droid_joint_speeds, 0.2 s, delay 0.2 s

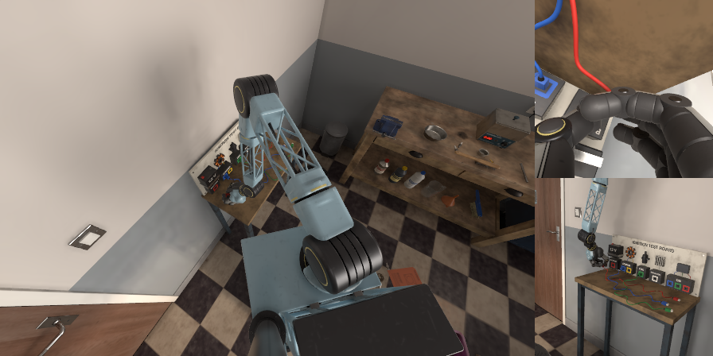R joints -12 73 8 118 -29 -44 -132, 570 299 74, 33 53 -78, -94 23 -24, 11, tips 0 -30 180, 30 -25 126, 0 4 170, -30 -2 168. Torso joints 852. Base. Head -13 58. Camera 7 188 1138, 51 -11 -85, -22 -98 0

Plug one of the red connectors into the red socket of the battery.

[-0.20, -0.01, 0.15, 0.02, 1.04, -0.17, 0.20, 1.00, 0.000, 0.000, 0.000, 0.000, 0.000, 0.000, 0.000, 0.000, 0.000, 0.000, 0.000, 0.000, 0.001, 0.000, 0.000, 0.00, 0.00, 0.00]
